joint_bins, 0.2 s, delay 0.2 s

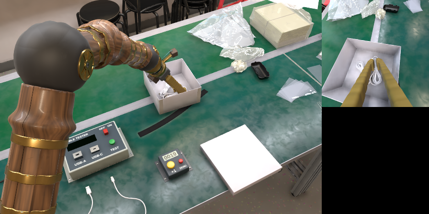R joints -49 44 90 -41 25 68, 804 757 36, 49 14 -86, 26 -96 0, 7. Camera 363 -54 994, 26 60 -76, 90 -43 -3

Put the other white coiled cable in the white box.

128 128 128 128 128 128 66
